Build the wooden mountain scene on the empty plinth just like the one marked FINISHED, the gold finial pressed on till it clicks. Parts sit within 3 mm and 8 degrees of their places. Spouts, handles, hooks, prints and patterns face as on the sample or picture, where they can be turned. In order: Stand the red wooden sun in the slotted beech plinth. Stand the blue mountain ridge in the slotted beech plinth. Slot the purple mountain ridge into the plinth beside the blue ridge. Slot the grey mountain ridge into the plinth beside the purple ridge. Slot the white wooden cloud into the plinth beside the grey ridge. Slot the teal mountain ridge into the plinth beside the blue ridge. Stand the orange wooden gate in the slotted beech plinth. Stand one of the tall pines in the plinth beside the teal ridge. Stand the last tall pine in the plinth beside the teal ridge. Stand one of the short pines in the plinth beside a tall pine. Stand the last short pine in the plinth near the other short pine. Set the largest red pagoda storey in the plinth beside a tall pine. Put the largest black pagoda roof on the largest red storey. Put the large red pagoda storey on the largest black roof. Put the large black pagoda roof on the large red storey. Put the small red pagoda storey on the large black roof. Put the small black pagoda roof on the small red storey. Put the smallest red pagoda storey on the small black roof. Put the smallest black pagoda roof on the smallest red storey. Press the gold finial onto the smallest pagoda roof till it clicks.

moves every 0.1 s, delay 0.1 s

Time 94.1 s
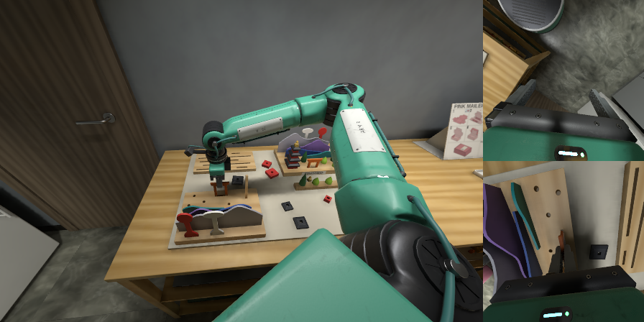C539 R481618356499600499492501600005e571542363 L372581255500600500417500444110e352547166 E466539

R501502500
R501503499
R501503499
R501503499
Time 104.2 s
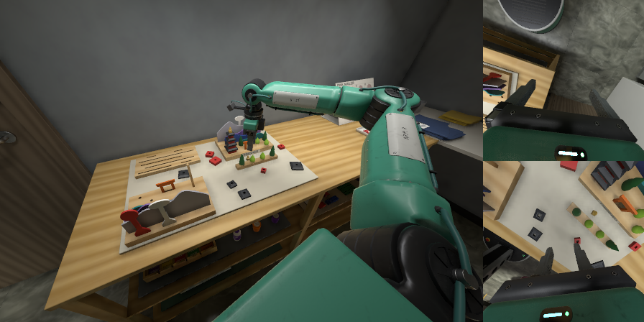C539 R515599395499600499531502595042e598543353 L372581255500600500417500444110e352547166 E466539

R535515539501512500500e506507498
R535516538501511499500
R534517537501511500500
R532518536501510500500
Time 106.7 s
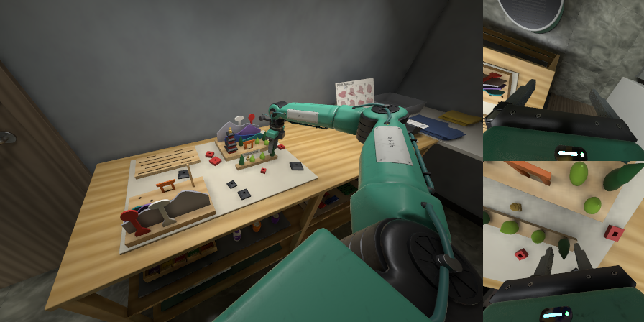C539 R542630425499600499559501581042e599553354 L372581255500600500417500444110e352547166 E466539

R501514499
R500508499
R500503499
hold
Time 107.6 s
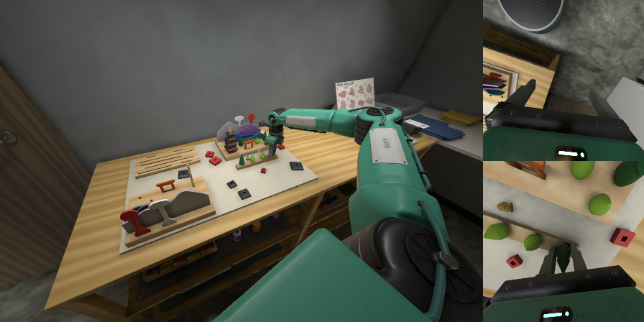C539 R543634425499600499559501581027e598555354 L372581255500600500417500444110e352547166 E466539

hold
hold
R500493499
R500486499
R501479499
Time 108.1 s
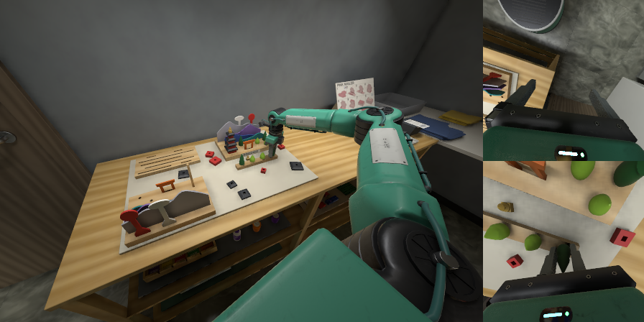C539 R542633425499600499559501581027e598554354 L372581255500600500417500444110e352547166 E466539

R499474498
R493466494
R485460489500501500500
R475459482500502500500
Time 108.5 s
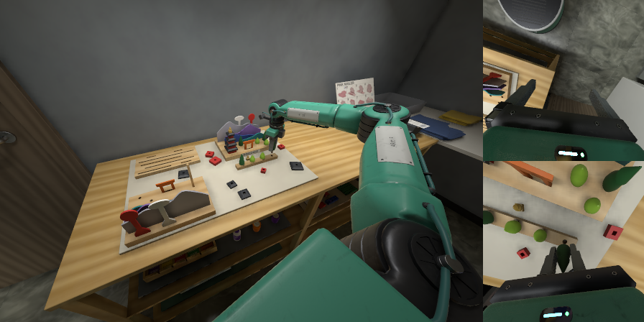C539 R540620424499600500559501581027e600551353 L372581255500600500417500444110e352547166 E466539

R468463478500502500500e492484502
R464468475500502500500
R461472473499502500500
R460476472499503500500
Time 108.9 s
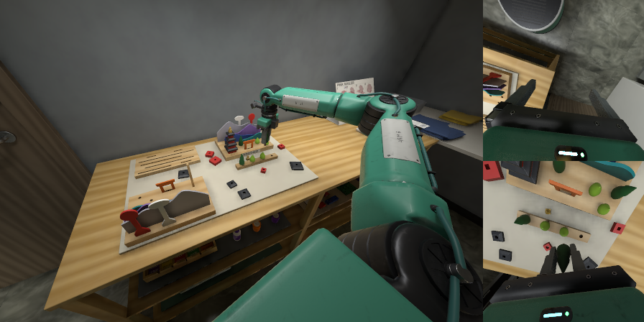C539 R526605414499600500561501579027e596544354 L372581255500600500417500444110e352547166 E466539

R459479472500503500500
R458481471500503501500
R457482470500503501500e477485507
R457484470500503500500
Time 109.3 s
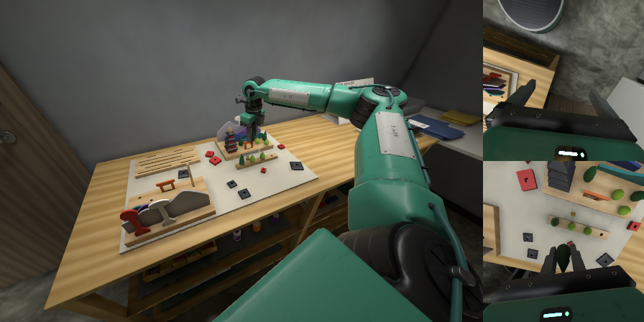C539 R508596402499600500565501576027e588539357 L372581255500600500417500444110e352547166 E466539

R457486470500503500500
R457488471500503501500
R457489471500503501500 L501499499
R456491470500503500500e465488506
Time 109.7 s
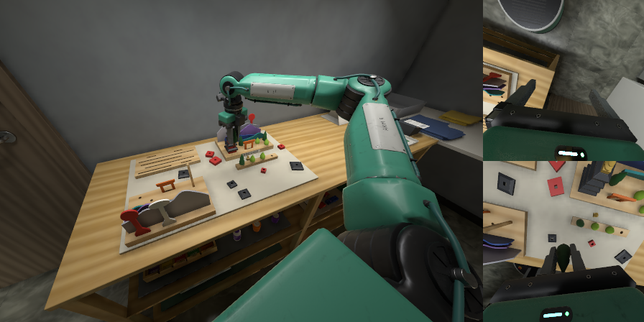C539 R489591390499600500569501573027e576534360 L372581255500600500417500444110e352547166 E466539

R456492469500503500500e462485504
R456493469500503501500
R457496470500503501500
R457499471500503500500
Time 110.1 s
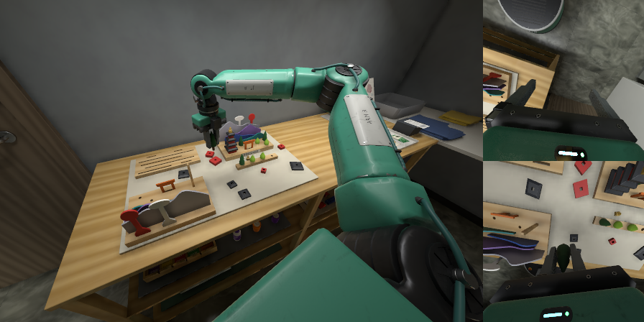C539 R469588377499600500572501570027e559529362 L372581255500600500417500444110e352547166 E466539

R456500471500503500500
R456503470500503501500e456495498
R458508470500503501500e456496496
R462515473500503501500
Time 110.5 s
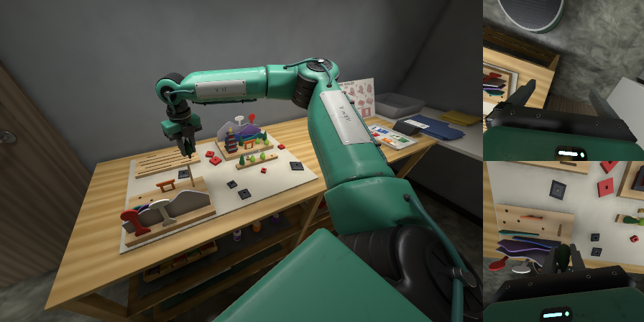C539 R449589364499600500575501566027e540527361 L372581255500600500417500444110e352547166 E466539

R467523477
R479533486500501501500
R491542493
R498546498
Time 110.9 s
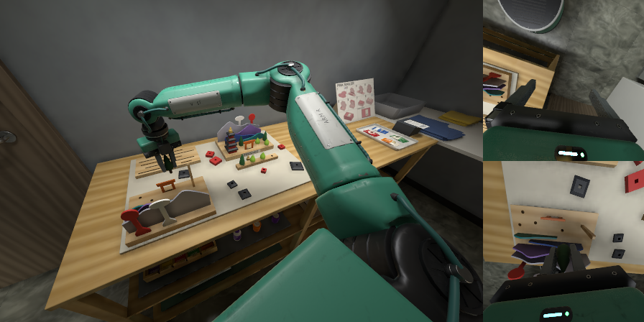C539 R437601356499600500577501564027e529533361 L373581255500600500417500444110e353547167 E466539

R501546499
R501539500
R501530500
R501519499e494507500
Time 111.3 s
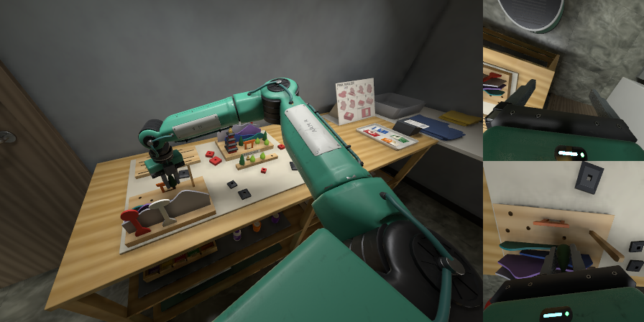C539 R436620355498600500577501564027e527541362 L373581255500600500417500444110e352547166 E466539

R502511499e496505500
R501504500e497503500
R502501500500501500500
hold
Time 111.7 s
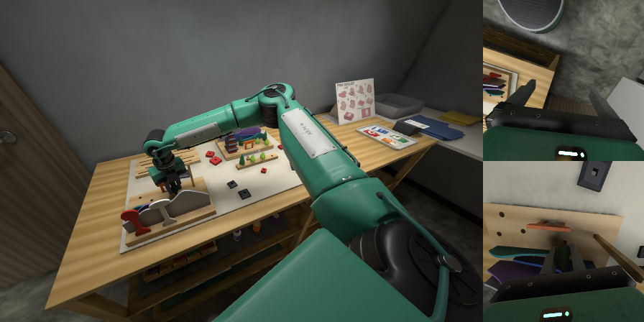C539 R436625355498600500577501564027e526542363 L373581255500600500417500444110e352547166 E466539

hold
R501499500
hold
R502500501
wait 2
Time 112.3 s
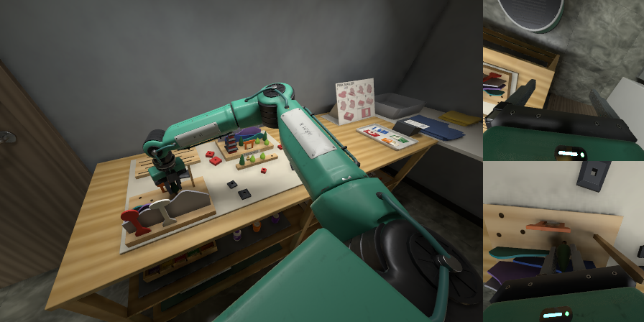C539 R437625356498600500577501563027e526542363 L373581255500600500417500444110e352547166 E466539

hold
hold
R501501500
R502502500
R502502500
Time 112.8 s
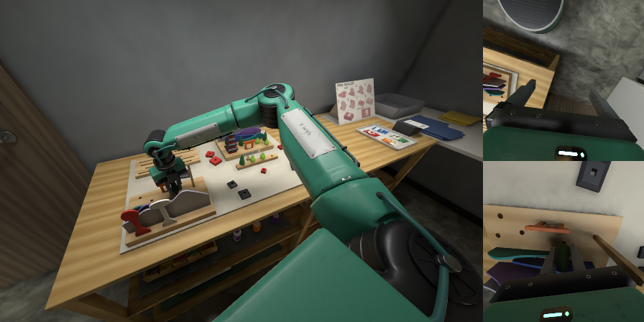C539 R437626356498600500577501563027e526543363 L373581255500600500417500444110e352547166 E466539

R501502500
R501503500
R501503500
R501502500
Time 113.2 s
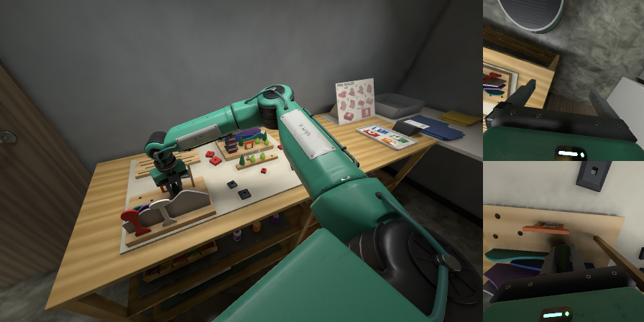C539 R437627356498600500577501563027e526543363 L373581255500600500417500444110e352547166 E466539

R501502499
R501504499
R501505500
R501505500
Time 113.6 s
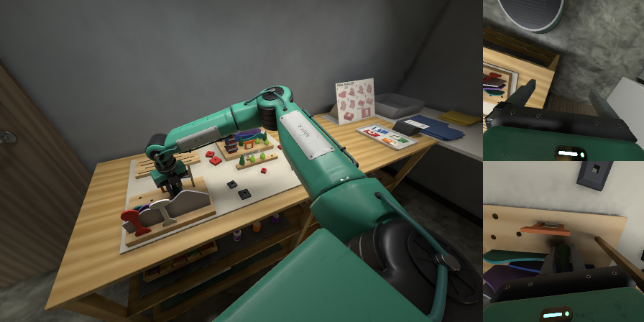C539 R437629356498600500577501563027e525544363 L373581255500600500417500444110e352547166 E466539

R501505500
R501505500
R502504500
R502502500
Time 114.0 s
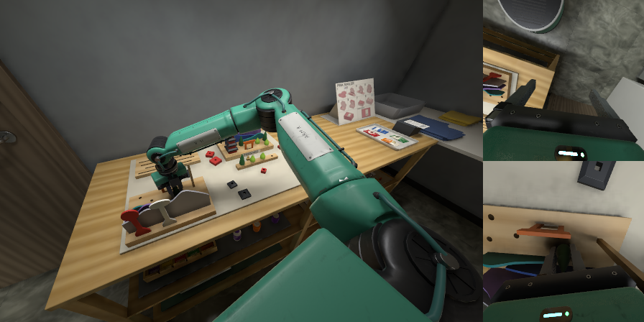C539 R437632356498600500577501563027e525546363 L373581255500600500417500444110e352547166 E466539

hold
hold
R501499500500500500516
hold
hold
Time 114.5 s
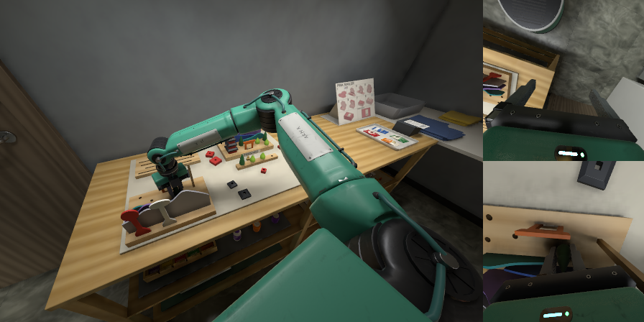C539 R437632356498600500577501563042e525546363 L373581255500600500417500444110e352547166 E466539

hold
hold
hold
R501494499
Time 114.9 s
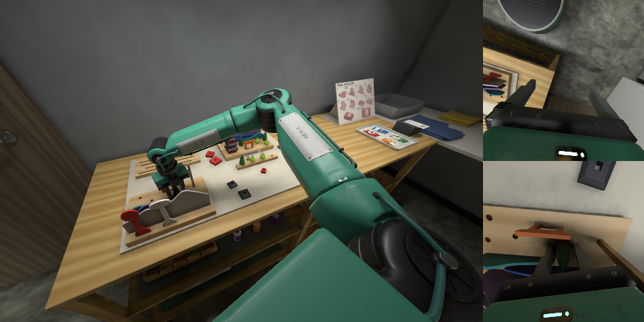C539 R437632356498600500577501563043e525546363 L373581255500600500417500444110e352547166 E466539

R501487499
R501479500
R502472500
R502462500
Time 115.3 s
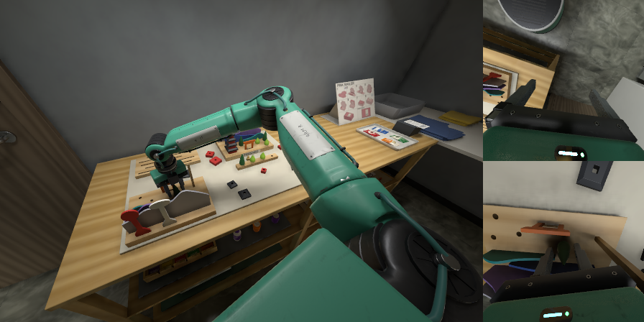C539 R437625356498600500577501563043e526542363 L373581255500600500417500444110e352547166 E466539

R502454500
R503450501
R508451504500499500500
R518460512500498500500e518482498
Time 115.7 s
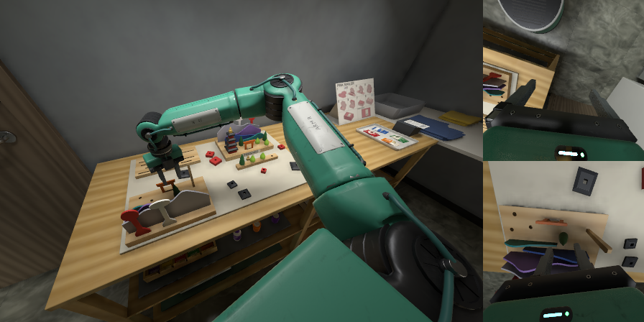C539 R437606356498600500577501564043e531533361 L373581255500600500417500444110e353547166 E466539

R529471521500497500500e527488501
R537483528500496500500e534498504
R542493532499495499500e537505505
R544501534499495499500e537508504
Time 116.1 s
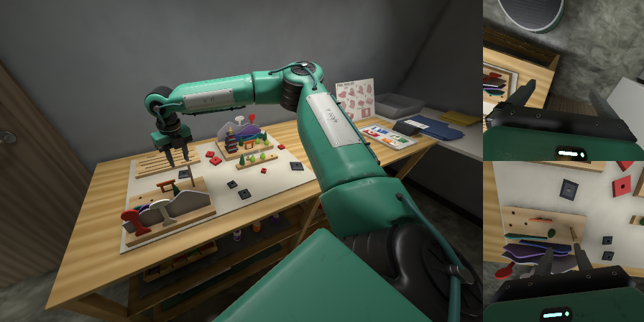C539 R450595366498600500574501568043e546530363 L373581255500600500417500444110e352547166 E466539

R543506533500495500500e536509503
R542509531501495500500e535512502
R542512531500496499500e533511500
R542514532500496499500
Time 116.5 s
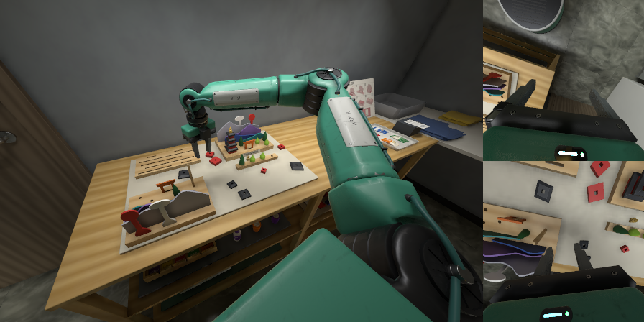C539 R468598380498600500568501573043e562535363 L372581255500600500417500444110e352547166 E466539

R541515532500495500500
R541518531500495500500
R540519530500496500500
R537519528500496500500
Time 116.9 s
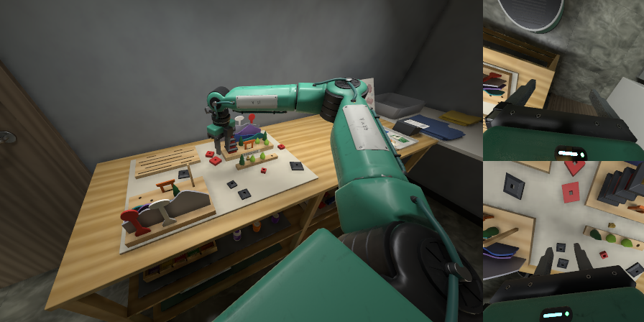C539 R486606395499600499563501578043e575541362 L372581255500600500417500444110e352547166 E466539

R534520526501496499500e515511498
R528519521501497499500e510506498
R520516515500498500500e507508499
R513511509e504508500
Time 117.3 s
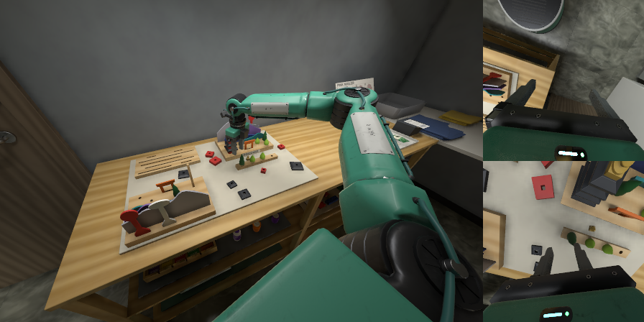C539 R499614405499600499559501581043e581545361 L372581255500600500417500444110e352547166 E466539

R507508504e499503501
Re498501501
R500500499
hold
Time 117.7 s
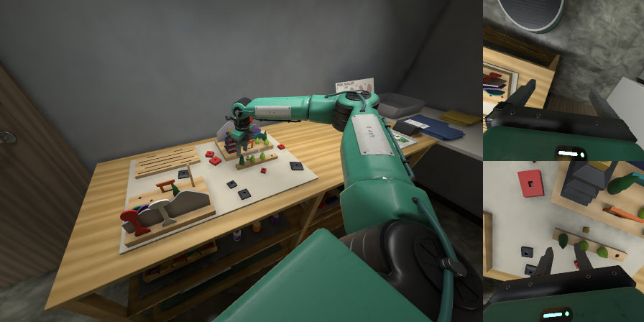C539 R502618407499600499558501581043e581546361 L372581255500600500417500444110e352547166 E466539

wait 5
R500499499
hold
hold
hold
R501504499
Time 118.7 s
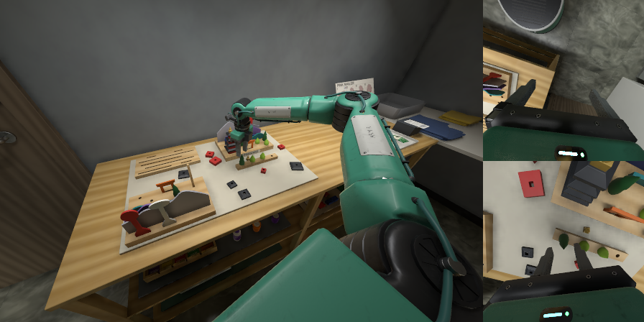C539 R502618407499600499559501581043e581546361 L372581255500600500417500444110e352547166 E466539

R501511499
R501521499
R500528499
R500527499
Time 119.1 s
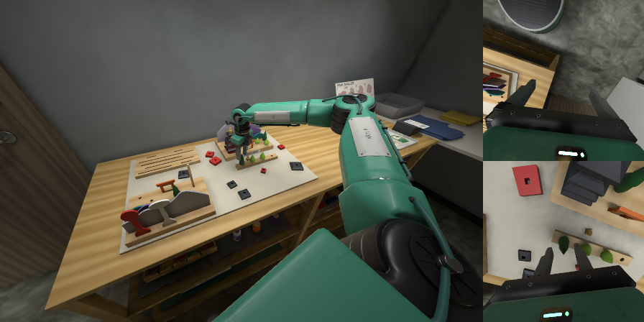C539 R502626407499600499559501581043e580550362 L372581255500600500417500444110e352547166 E466539

R501523499
R501515499501499500500
R500509499
R500504499
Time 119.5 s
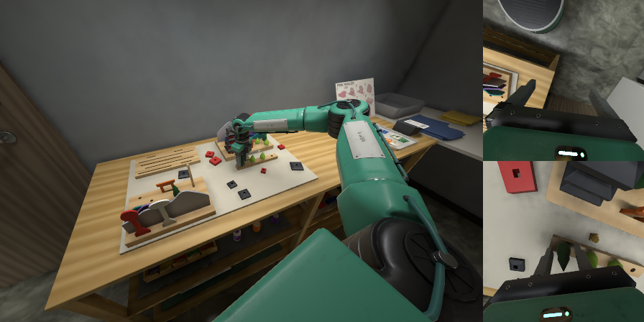C539 R502634407499600500558501582043e579553362 L372581255500600500417500444110e352547166 E466539

hold
hold
hold
R501498499500500500472
hold
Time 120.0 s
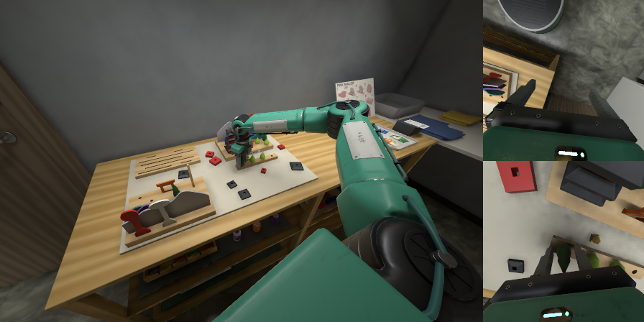C539 R502634407499600500558501582032e579553362 L372581255500600500417500444110e352547166 E466539

hold
hold
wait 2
R500494500
R500487499
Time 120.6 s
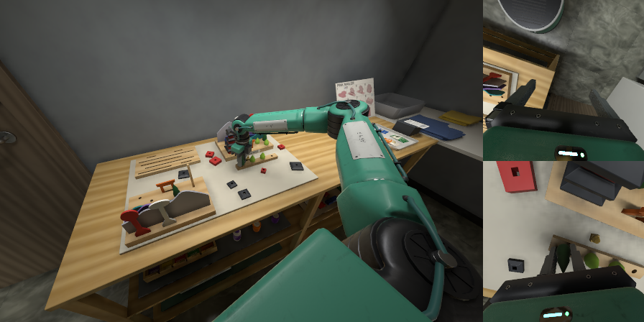C539 R502634407499600500558501582027e580553362 L372581255500600500417500444110e352547166 E466539

R500479499
R499472498500501500500e499488499
R494462495500502500500e496482499
R488455491500503500500
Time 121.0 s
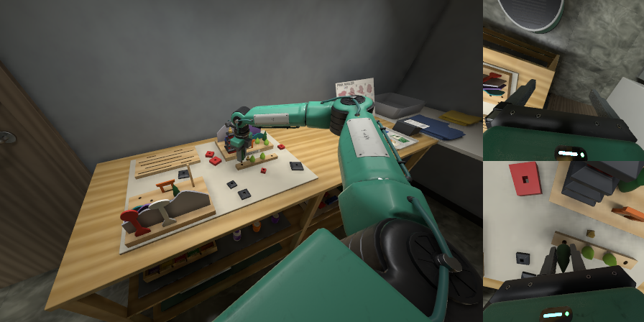C539 R500622406499600500559501581027e580547361 L372581255500600500417500444110e352547166 E466539

R480454485500504500500
R473457481500506500500
R467463477500508500500
R463469474500508500500
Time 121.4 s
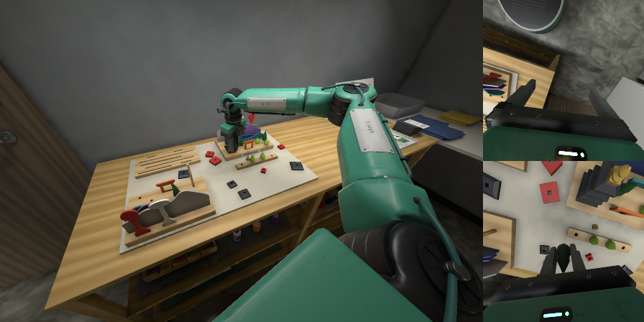C539 R489603398499600500566500575027e574539362 L372581255500600500417500444110e352547166 E466539

R460474473500509500500e468484503
R459479472500509500500e466483502
R458483471500509500500e464486501
R457487470500510501500e460489501
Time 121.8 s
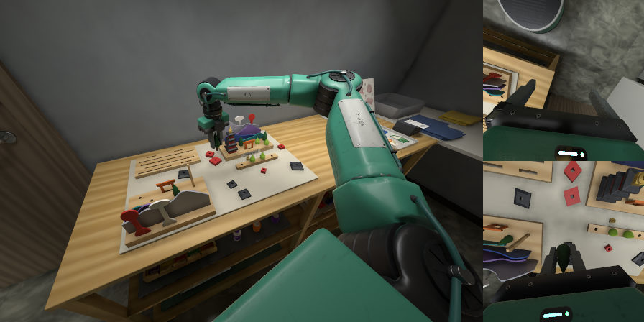C539 R471594386500600500576500565027e560532363 L372581255500600500417500444110e352547166 E466539

R456490470500510501500e461490499
R455493470500510501500
R456497470500510500500
R456499470500510500500
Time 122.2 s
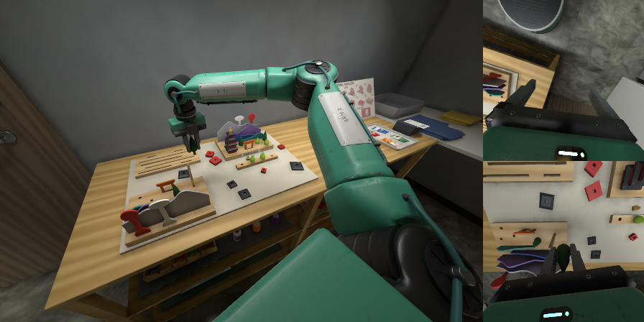C539 R451591374500600500585500553027e543528362 L372581255500600500417500444110e352547166 E466539

R455502469500510501500
R456506470500510501500
R457510470500510500500e453499488
R457512471500509501500e454502487
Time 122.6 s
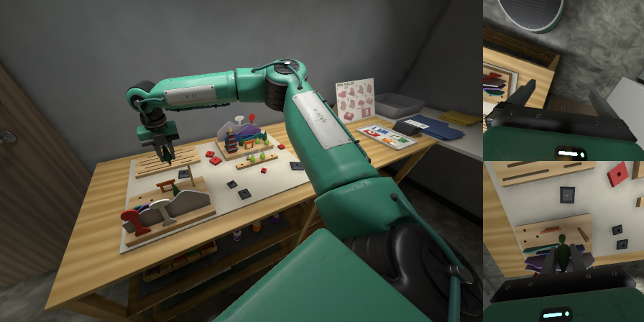C539 R431594361500600500592499539027e523528358 L372581255500600500417500444110e352547166 E466539

R458515471501509501500
R460520473501509501500
R462526474500509501500
R465530476500508500500
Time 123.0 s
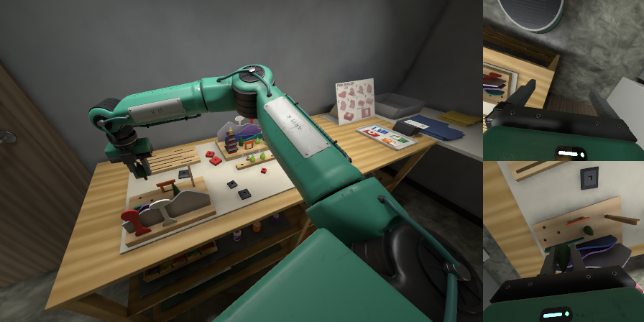C539 R413603349500600501597500526027e504532352 L373581255500600500417500444110e353547166 E466539

R471535480500507500500
R477537484500505501500
R486534490500503501500
R494529495501502501500
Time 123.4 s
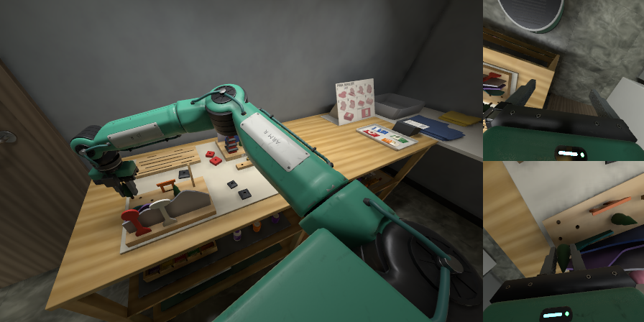C539 R402619342501600501598499518027e492542346 L373581255500600500417500444110e353547167 E466539

R498520498
R500512498
R501504499500500500500
hold
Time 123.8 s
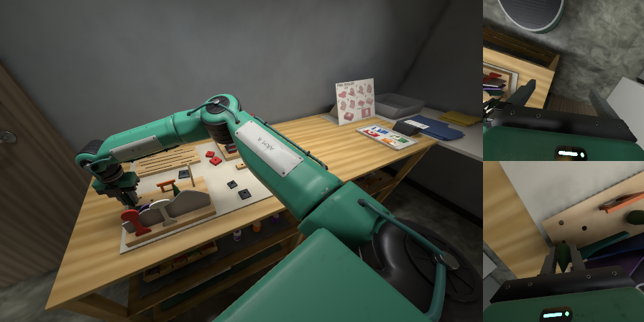C539 R401625341500600501599500517027e490545346 L373581255500600500417500444110e353547166 E466539

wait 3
R502499500
R503499501
hold
hold
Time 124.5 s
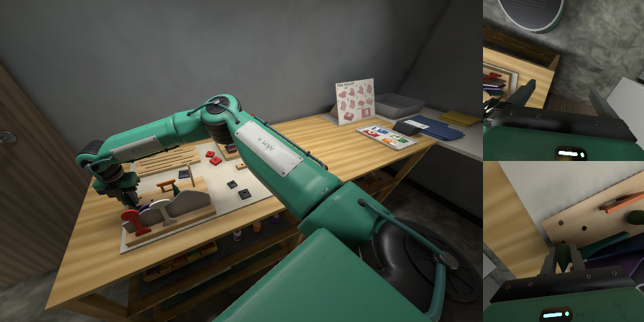C539 R401625341500600501599500517027e491545346 L373581255500600500417500444110e353547167 E466539

hold
hold
R500501500
R500502500
R501502499
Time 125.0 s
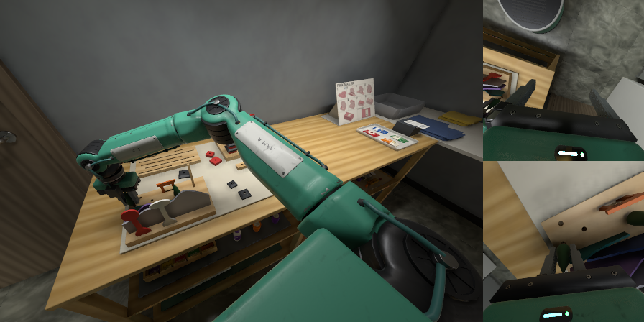C539 R401626341500600501599500517027e490545346 L373581255500600500417500444110e353547167 E466539

R501502499
R501502500
R502502500
R502502499
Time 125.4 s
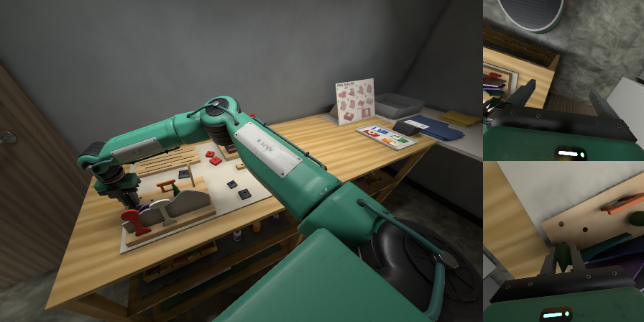C539 R401627341500600501599500517027e490546346 L373581255500600500417500444110e353547167 E466539

R502503499
R501504500
R501505500
R501505500
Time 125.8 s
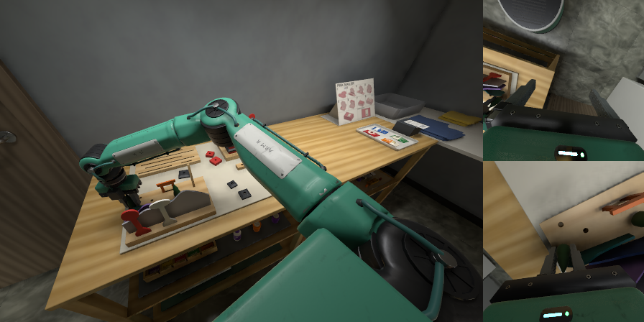C539 R401629341500600501599499517027e490547346 L373581255500600500417500444110e353547167 E466539

R501504500
R501504499
R501504499
R501502500
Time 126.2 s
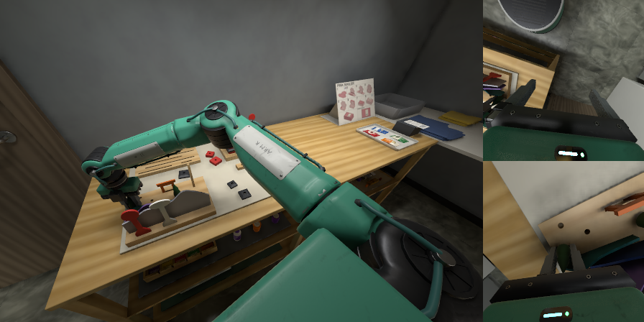C539 R401632341500600501599500517027e490549346 L373581255500600500417500444110e353547167 E466539

hold
R502499500
hold
R501499500500500500516
hold
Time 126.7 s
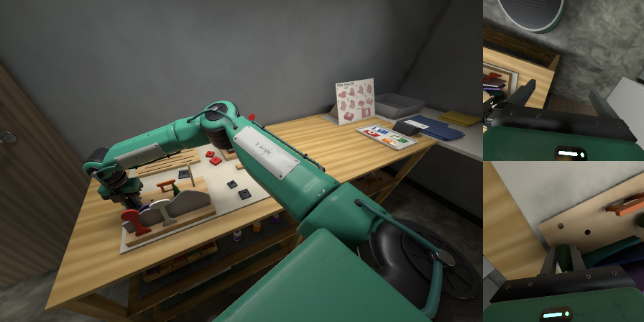C539 R401632341500600501599500517027e490549346 L373581255500600500417500444110e353547167 E466539

hold
hold
hold
hold
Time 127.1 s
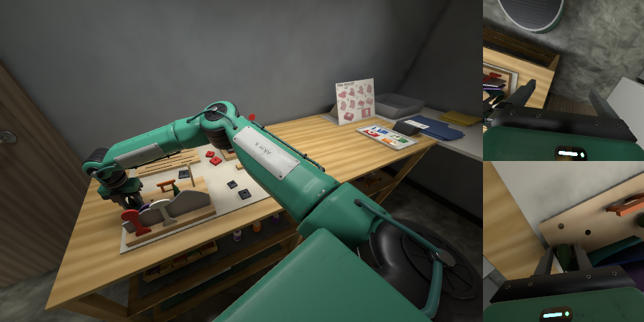C539 R401632341500600501599499517043e490549346 L373581255500600500417500444110e353547167 E466539

hold
hold
R502493499
R502486499
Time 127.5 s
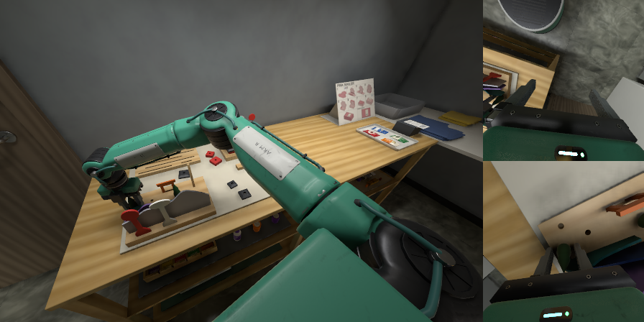C539 R401632341500600501599499517043e490548346 L373581255500600500417500444110e353547166 E466539

R501478500
R502472500
R506462502
R512454506
